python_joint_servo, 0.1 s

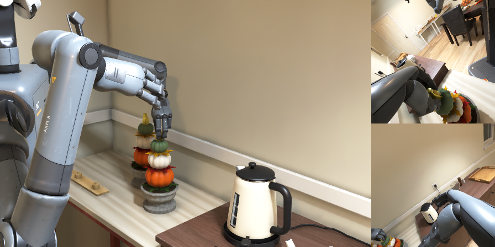R joints 18 52 43 131 -84 98 -104, 361 -202 622, 12 84 -53, 97 -20 -10, 96, tips 17 -13 122, 29 106 123, 6 107 125, -18 107 121. L joints 56 103 -70 96 143 -67 -86, 461 434 301, -1 -1 -100, -19 98 0, 19, tips 17 -29 123, 25 -64 124, 6 -64 125, -13 -42 56. Torso joints 742. Base. Camera 355 -1151 833, 12 95 -29, 99 -13 1
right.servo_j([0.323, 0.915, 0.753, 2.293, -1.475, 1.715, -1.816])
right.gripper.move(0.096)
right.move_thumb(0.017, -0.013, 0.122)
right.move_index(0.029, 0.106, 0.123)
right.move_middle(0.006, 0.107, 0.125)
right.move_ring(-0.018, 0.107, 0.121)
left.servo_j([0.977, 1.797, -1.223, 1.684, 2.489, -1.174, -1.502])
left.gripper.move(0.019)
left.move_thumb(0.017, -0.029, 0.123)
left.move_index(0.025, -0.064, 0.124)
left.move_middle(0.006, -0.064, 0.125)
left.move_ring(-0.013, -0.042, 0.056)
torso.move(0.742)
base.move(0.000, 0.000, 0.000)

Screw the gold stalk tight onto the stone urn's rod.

right.servo_j([0.322, 0.915, 0.755, 2.294, -1.474, 1.716, -1.815])
left.servo_j([0.980, 1.804, -1.222, 1.692, 2.477, -1.171, -1.483])
left.gripper.move(0.006)
left.move_thumb(0.017, -0.030, 0.123)
left.move_index(0.025, -0.063, 0.124)
left.move_middle(0.006, -0.063, 0.125)
